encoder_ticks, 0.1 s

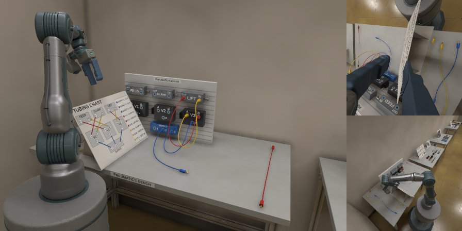R joints -38 10 89 -20 98 41, 413 190 347, -2 -45 -89, 4 89 -45, 35. Torso joints 75. Base. Camera -523 -722 593, 85 43 -31, 46 -89 3
1616,2167,3062,1818,3162,2515,35,75,0,0,2048

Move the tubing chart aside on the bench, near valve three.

1586,2201,3071,1783,3132,2492,35,75,0,0,2048
